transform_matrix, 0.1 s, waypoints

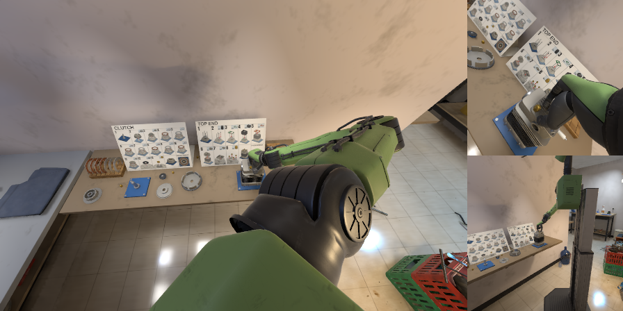R 302 -440 212, -1 -3 -100, 92 -39 0, 11, tips 15 29 125, 15 65 125, 7 43 74, -10 41 66. Base. Head -49 54. Camera 99 -57 891, 38 -44 -81, -75 -66 0
matrix: 0.389 0.921 -0.008 0.302 0.921 -0.390 -0.026 -0.440 -0.027 0.003 -1.000 0.212; gripper: 0.011; thumb: 0.015 0.029 0.125; index: 0.015 0.065 0.125; middle: 0.007 0.043 0.074; ring: -0.010 0.041 0.066
base: 0.000 0.000 0.000
head: -0.850 0.949

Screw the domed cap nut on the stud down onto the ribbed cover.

matrix: 0.390 0.920 -0.023 0.302 0.920 -0.391 -0.030 -0.439 -0.037 -0.010 -0.999 0.213; gripper: 0.010; thumb: 0.016 0.030 0.124; index: 0.015 0.065 0.126; middle: 0.006 0.043 0.073; ring: -0.010 0.041 0.065
head: -0.848 0.950
